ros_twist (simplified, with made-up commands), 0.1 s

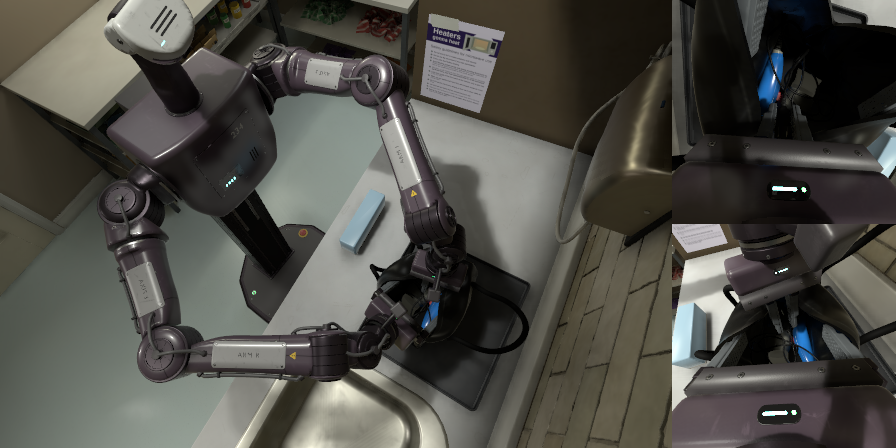R 623 4 1064, 13 83 -55, 99 -16 0, 110. L 634 60 1016, 4 -17 -98, -98 -22 0, 20. Base. Camera 690 -219 1907, -36 29 -89, 79 60 -12

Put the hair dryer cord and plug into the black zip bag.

right_twist: {linear: {x: 0.000, y: 0.000, z: 0.000}, angular: {x: 0.00, y: 0.00, z: 0.00}}
right_gripper: {position: 0.110}
left_twist: {linear: {x: 0.000, y: 0.000, z: 0.000}, angular: {x: 0.00, y: 0.00, z: 0.00}}
left_gripper: {position: 0.009}
cmd_vel: {linear: {x: 0.000, y: 0.000}, angular: {z: 0.00}}
